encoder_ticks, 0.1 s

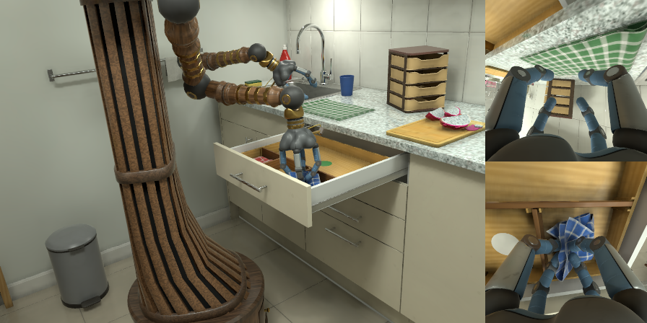R joints -91 50 124 124 -42 -84 65, 434 -223 820, 5 -13 -99, -35 -93 10, 21, tips 0 -22 177, 19 0 176, 1 19 175, -18 -2 176. L joints 96 56 -117 137 17 -58 4, 603 290 1019, 76 -15 -64, -38 70 -61, 72, tips 0 46 179, 46 0 179, 0 -46 179, -46 0 179. Torso joints 455. Base. Camera 101 -1552 1413, 9 93 -35, 99 -13 -8
1011,2615,3455,3464,1568,1098,2786,21,0,-22,177,19,0,176,1,19,175,-18,-2,176,3140,2687,715,3605,2238,1388,2093,72,0,46,179,46,0,179,0,-46,179,-46,0,179,455,0,0,2048

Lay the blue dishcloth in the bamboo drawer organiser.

1013,2615,3452,3465,1567,1095,2785,41,0,-29,180,29,-1,180,0,30,179,-29,0,180,3140,2687,715,3605,2238,1388,2093,72,0,46,179,45,0,179,0,-46,179,-46,0,179,455,0,0,2048
